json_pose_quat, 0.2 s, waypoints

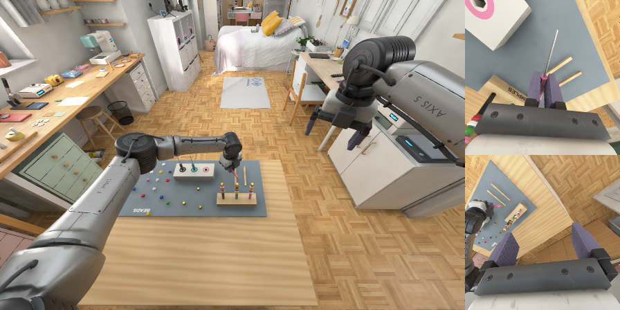R 624 -13 431, 0 0 -100, 0 -100 0, 94. L 611 294 87, 2 6 -100, 94 -33 0, 11. Base. Camera 226 41 701, 56 35 -75, 53 -85 0
{"right": {"position": [0.624, -0.013, 0.431], "rotation": [0.000, -1.000, 0.000, 0.000], "gripper": 0.094}, "left": {"position": [0.611, 0.294, 0.087], "rotation": [0.018, -0.816, -0.578, -0.025], "gripper": 0.011}, "base": [0.000, 0.000, 0.000]}

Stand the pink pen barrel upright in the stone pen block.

{"left": {"position": [0.607, 0.302, 0.094], "rotation": [0.032, -0.855, -0.515, -0.053], "gripper": 0.000}}
